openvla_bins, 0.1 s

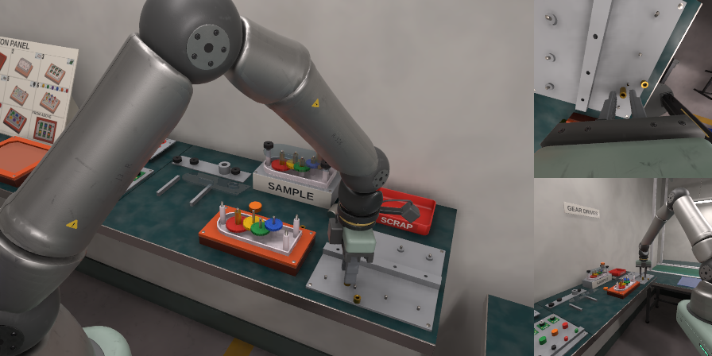R 153 173 786, -1 84 54, -1 54 -84, 23. Base. Camera 601, 0 -84 -54

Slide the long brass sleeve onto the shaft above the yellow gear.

128 129 129 128 128 128 53 128 128 128
